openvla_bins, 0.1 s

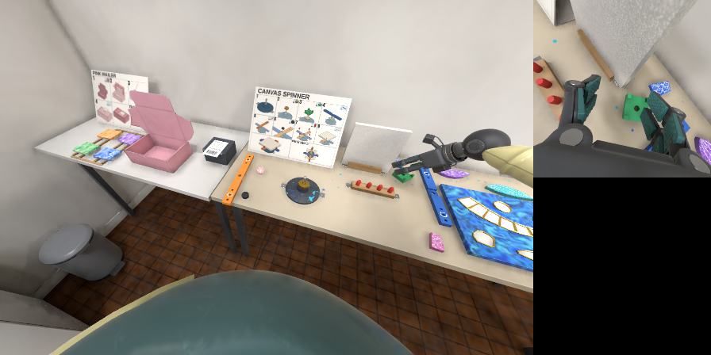R 553 -48 723, -21 18 96, 93 -26 26, 76. Base. Camera 576, 0 -69 -72

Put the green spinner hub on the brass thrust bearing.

136 126 132 128 125 125 174 128 128 128
